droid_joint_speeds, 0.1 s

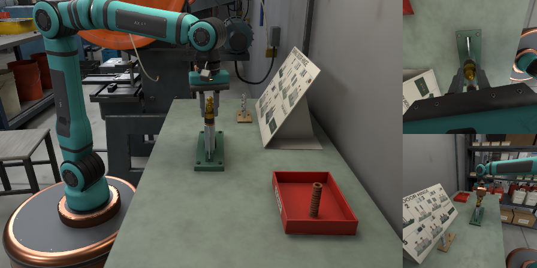R joints 23 -2 100 0 82 -121, 593 -227 157, 0 0 -100, -99 -14 0, 27. Camera 609 -1116 498, -4 91 -42, 100 4 -2

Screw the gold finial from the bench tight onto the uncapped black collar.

[0.00, 0.00, 0.00, 0.00, 0.01, 1.64, 1.00]
